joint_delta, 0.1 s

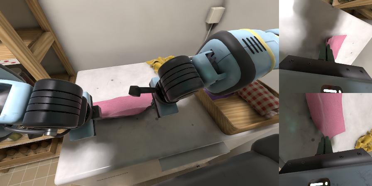R joints 135 41 -100 135 73 -83 6, 438 -141 49, 39 1 -92, 92 -2 39, 2. L joints 137 28 -102 130 -105 82 13, 435 81 47, 39 0 -92, 92 -1 39, 2. Torso joints 342. Base. Camera 212 -21 390, 65 -18 -74, -26 -96 0

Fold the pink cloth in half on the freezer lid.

R486497490530471493535498 L488493491528474506539498 B500500500
